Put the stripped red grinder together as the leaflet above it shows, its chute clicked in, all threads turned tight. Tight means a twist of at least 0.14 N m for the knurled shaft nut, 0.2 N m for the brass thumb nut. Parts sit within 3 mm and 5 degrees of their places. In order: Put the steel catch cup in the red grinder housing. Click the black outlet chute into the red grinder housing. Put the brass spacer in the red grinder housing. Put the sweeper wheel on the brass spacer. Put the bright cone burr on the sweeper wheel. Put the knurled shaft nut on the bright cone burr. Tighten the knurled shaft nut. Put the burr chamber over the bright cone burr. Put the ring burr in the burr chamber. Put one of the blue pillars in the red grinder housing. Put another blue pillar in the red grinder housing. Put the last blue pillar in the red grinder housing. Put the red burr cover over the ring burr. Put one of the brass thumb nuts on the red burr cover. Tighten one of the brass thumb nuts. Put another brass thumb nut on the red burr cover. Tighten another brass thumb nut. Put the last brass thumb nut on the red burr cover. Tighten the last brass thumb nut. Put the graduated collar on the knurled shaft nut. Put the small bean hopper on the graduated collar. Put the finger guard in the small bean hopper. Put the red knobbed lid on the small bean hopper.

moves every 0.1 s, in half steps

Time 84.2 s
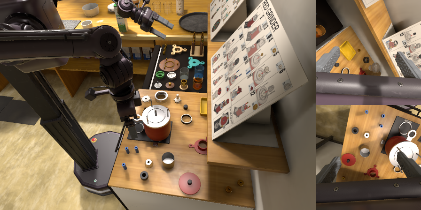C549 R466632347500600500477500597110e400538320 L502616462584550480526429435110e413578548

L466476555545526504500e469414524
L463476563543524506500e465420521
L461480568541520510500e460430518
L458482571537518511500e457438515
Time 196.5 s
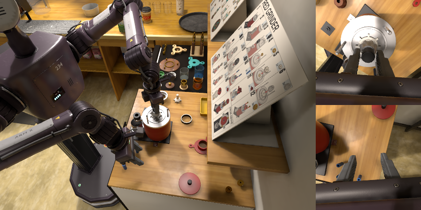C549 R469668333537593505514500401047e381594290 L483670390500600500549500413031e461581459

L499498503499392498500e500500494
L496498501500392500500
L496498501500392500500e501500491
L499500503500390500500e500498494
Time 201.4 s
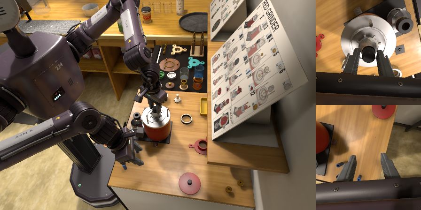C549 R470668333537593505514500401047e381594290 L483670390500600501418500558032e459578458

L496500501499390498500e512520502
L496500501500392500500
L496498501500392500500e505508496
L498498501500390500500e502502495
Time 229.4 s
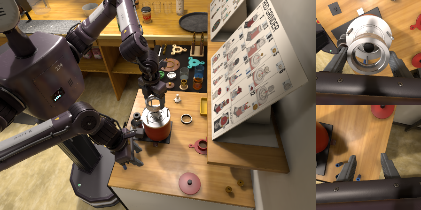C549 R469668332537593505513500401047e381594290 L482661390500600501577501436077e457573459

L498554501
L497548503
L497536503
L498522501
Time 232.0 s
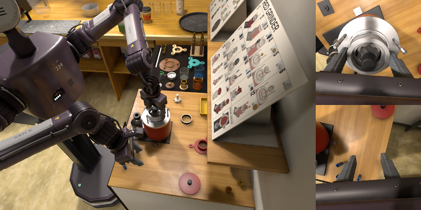C549 R469668332537593505513500401047e381594290 L482676390500600500577500436077e461581458

L498506501
L498504501
L496502501
hold
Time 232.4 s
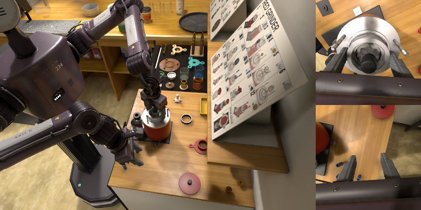C549 R469668332537593505513500401047e381594290 L482678390500600500577500436077e462582458

hold
L499500503
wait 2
L499500503500500500510
L499500503500500500508
hold
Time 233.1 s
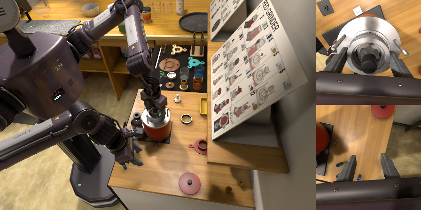C549 R469668332537593505513500401047e381594290 L482678390500600500577500436077e462582458

hold
hold
hold
hold
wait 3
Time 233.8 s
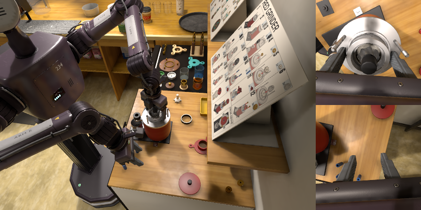C549 R469668332537593505513500401047e381594290 L482678390500600500577500436085e462582458

hold
hold
L498482501
L497462503500500500491
L489442515498506501500
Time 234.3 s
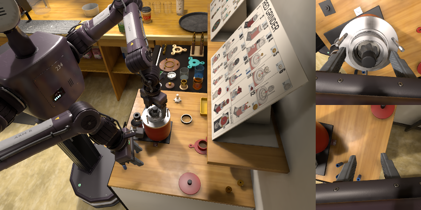C549 R469668332537593505513500401047e381594290 L482673390500600500577500436085e461580459

L483434533498512501500
L479440549498520501500
L481454559500528500500
L496476549505530496500
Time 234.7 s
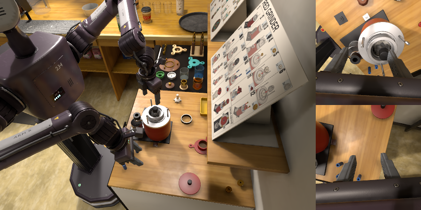C549 R469668332537593505513500401047e381594290 L479661401500600499565499424076e456575471

L513492532510532492500
L523502519512532487500
L526506511511530485500e493484481
L525508509508530484500
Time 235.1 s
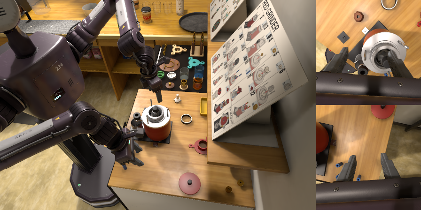C549 R469668332537593505513500401047e381594290 L484662405511599505545500411076e454572470

L525508509508530482500
L529508508507530480500
L531510507507530480500
L531512502505530481500
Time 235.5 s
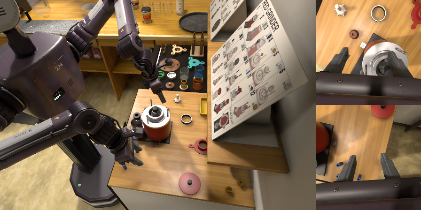C549 R469668332537593505513500401047e381594290 L491664406526596506523500403076e453571469

L532512500503530480500e508510503
L532512500503528480500e513520512
L532512500502528478500e514522514
L532514498500530478500e514526518
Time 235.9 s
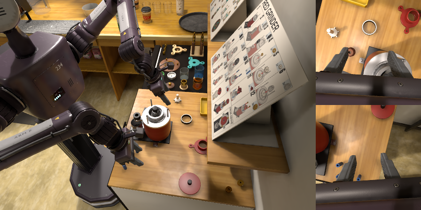C549 R469668332537593505513500401047e381594290 L499667405542591500500500400076e455574471

L533512497498530479500e517534526
L535514495498528479500e517540532
L536516494498528479500e516546534
L537516491495530478500e515552542
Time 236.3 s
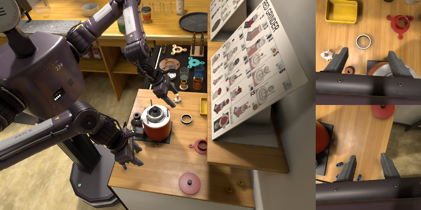C549 R469668332537593505513500401047e381594290 L507671404554583488478500402076e458582478

L540516488494530479500e511556548
L542518487492530480500e506558547
L546520486492530480500e504564546
L553524481490530480500e503566540
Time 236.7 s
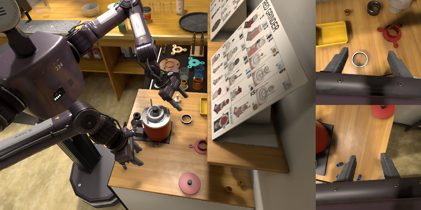C549 R469668332537593505513500401047e381594290 L517676401561573471457500410076e459595489

L559530476491528482500e506574530
L570534470490526485500e512566508
L578542464490522487500e520542479
L579544455492516490500
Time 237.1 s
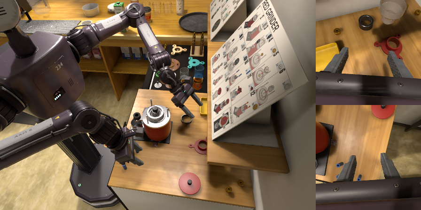C549 R469668333537593504513500401047e381594290 L534684394562565456442500419076e462607491

L577544451495510493500
L577544451497508497500
L576544452497506499500
L570540454497504499500
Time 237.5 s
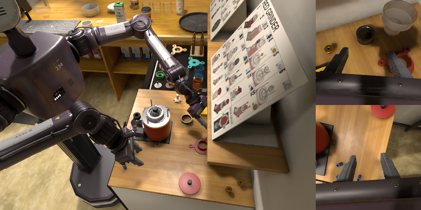C549 R469668332537593505513500401047e381594290 L551695384561563452438501422076e469614475

L563536459497504499500
L553530466
L540524471497502499500
L526514479
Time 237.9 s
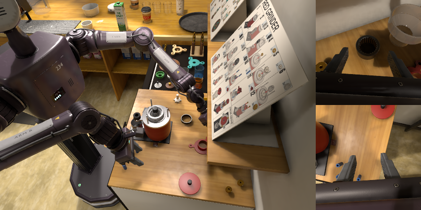C549 R469668332537593505513500401047e381594290 L563702378561562450436500423076e471622461

L516508485499502498500
hold
L499500498
hold
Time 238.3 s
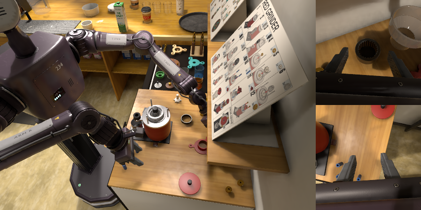C549 R469668332537593505513500401047e381594290 L565703376561561450436501423076e471625457

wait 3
L496496500
hold
hold
L496498501
hold
hold
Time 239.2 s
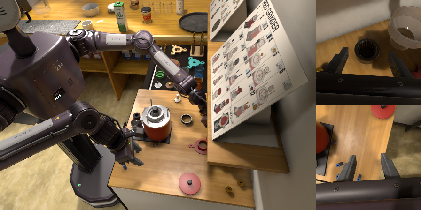C549 R469668332537593505513500401047e381594290 L565703376561561450436500423076e471625456

L505508496
L513518490
L517522484
L517520484
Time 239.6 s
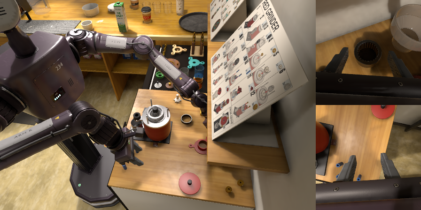C549 R469668332537593505513500401047e381594290 L568706374561562450436500423076e470629450

L513514488498500501500
L506506493
R496498501 L500502500
hold
